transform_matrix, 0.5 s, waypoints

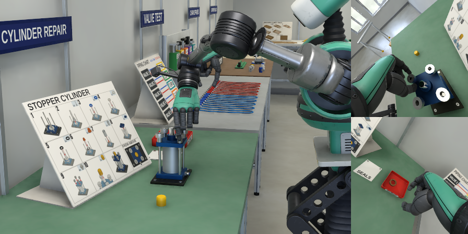R 444 -290 231, 0 0 -100, 100 -1 0, 22, tips 15 22 124, 15 73 126, 7 44 74, -10 40 66, -21 39 59. L 461 129 145, 1 0 -100, 8 -100 0, 16, tips 15 -25 125, 15 -69 126, 6 -43 74, -10 -40 66, -21 -39 60. Base. Camera 178 1563 525, 20 -96 -22, -98 -20 0
right matrix: 0.011 1.000 -0.003 0.444 1.000 -0.011 0.003 -0.290 0.003 -0.003 -1.000 0.231; gripper: 0.022; thumb: 0.015 0.022 0.124; index: 0.015 0.073 0.126; middle: 0.007 0.044 0.074; ring: -0.010 0.040 0.066; little: -0.021 0.039 0.059
left matrix: 0.997 0.082 0.007 0.461 0.082 -0.997 0.004 0.129 0.007 -0.004 -1.000 0.145; gripper: 0.016; thumb: 0.015 -0.025 0.125; index: 0.015 -0.069 0.126; middle: 0.006 -0.043 0.074; ring: -0.010 -0.040 0.066; little: -0.021 -0.039 0.060
base: 0.000 0.000 0.000

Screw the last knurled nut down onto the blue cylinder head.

right matrix: 0.011 1.000 -0.003 0.444 1.000 -0.011 0.003 -0.291 0.003 -0.003 -1.000 0.231; thumb: 0.015 0.021 0.124; index: 0.015 0.072 0.126; middle: 0.006 0.044 0.074; ring: -0.010 0.041 0.065; little: -0.021 0.040 0.058
left matrix: 0.985 -0.173 0.007 0.461 -0.173 -0.985 0.004 0.130 0.007 -0.005 -1.000 0.145; gripper: 0.000; thumb: 0.016 -0.039 0.121; index: 0.016 -0.054 0.122; middle: 0.006 -0.043 0.072; ring: -0.010 -0.040 0.064; little: -0.021 -0.039 0.058
